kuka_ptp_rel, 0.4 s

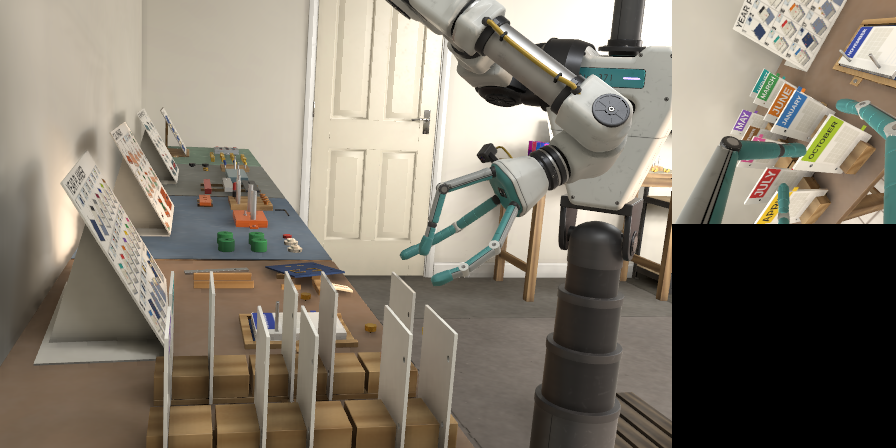R joints 113 6 -122 110 -115 106 144, 542 -118 1014, 63 -61 -48, -35 34 -87, 107, tips 0 23 184, 68 39 200, -68 39 200. Torso joints 368. Base. Camera 1400 330 1222, -82 -54 -19, -56 82 6

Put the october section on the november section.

PTP_REL {A1 -5.54, A2 -0.88, A3 -3.30, A4 -3.49, A5 -3.98, A6 -1.85, A7 1.49}
GRIP(106.9)
